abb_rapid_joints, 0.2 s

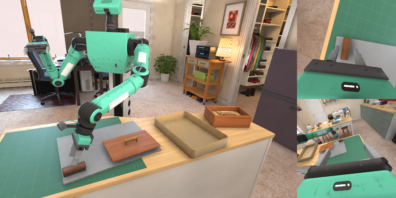R joints 0 36 46 144 -90 82 -3, 412 -349 1153, 78 57 -27, 57 -82 -8, 110. L joints 71 16 -76 36 -95 59 -32, 848 174 801, 27 -29 -92, -73 -69 0, 49. Torso joints 633. Base. Camera 1338 579 1293, -91 -19 -36, -22 97 5
T_ROB_R: MoveAbsJ [0.5,36.2,46.1,143.7,-90.5,81.9,-2.9], vmax, fine, tool0;
T_ROB_R: g_MoveTo 110.0;
T_ROB_L: MoveAbsJ [70.6,15.5,-76.5,35.5,-95.0,58.9,-31.8], vmax, fine, tool0;
T_ROB_L: g_MoveTo 48.8;
Set_torso [633.0];
Set_base [0.0,0.0,0.0];

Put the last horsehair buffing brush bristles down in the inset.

T_ROB_L: MoveAbsJ [70.6,15.7,-76.4,35.6,-94.9,58.9,-31.9], vmax, fine, tool0;
